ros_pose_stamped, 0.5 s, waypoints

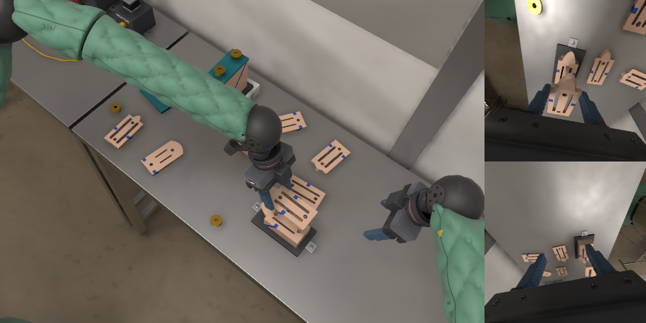R 785 -342 1033, -4 37 -93, -99 -11 -1, 75. L 703 -137 1008, 0 -32 -95, 100 0 0, 55. Camera 331 -326 1879, 38 30 -87, 64 -77 2
right_pose: {position: {x: 0.7853, y: -0.3422, z: 1.0326}, orientation: {x: -0.731, y: 0.655, z: 0.140, w: 0.129}}
right_gripper: {position: 0.0750}
left_pose: {position: {x: 0.7029, y: -0.1375, z: 1.0079}, orientation: {x: 0.696, y: 0.699, z: -0.117, w: 0.116}}
left_gripper: {position: 0.0549}

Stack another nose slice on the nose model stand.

right_pose: {position: {x: 0.7849, y: -0.3426, z: 1.0325}, orientation: {x: -0.731, y: 0.655, z: 0.140, w: 0.129}}
left_pose: {position: {x: 0.7025, y: -0.1375, z: 0.9935}, orientation: {x: 0.696, y: 0.700, z: -0.113, w: 0.113}}
left_gripper: {position: 0.0455}
